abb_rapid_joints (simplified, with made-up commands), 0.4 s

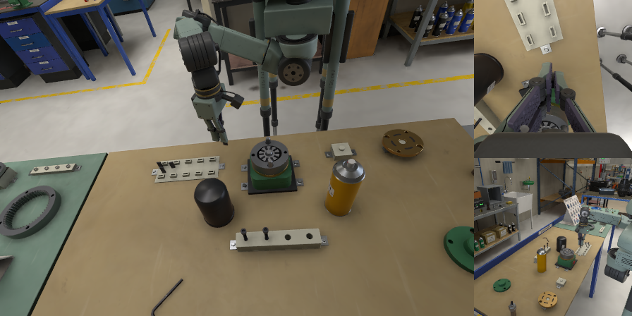R joints 92 112 -68 115 -61 100 -55, 567 -185 130, 0 -1 -100, -99 10 0, 3. Torso joints 554. Base. Camera 1030 45 600, -61 -26 -75, -22 96 -15
MoveAbsJ [92.3,111.9,-67.5,115.0,-60.9,99.6,-54.5], v10, fine, tool0;
g_MoveTo 2.8;
Set_torso [554.1];
Set_base [0.0,0.0,0.0];

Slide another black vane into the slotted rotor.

MoveAbsJ [81.1,113.6,-62.6,115.3,-56.6,102.2,-26.4], v300, fine, tool0;
g_MoveTo 0.0;
Set_base [0.0,-0.2,0.0];
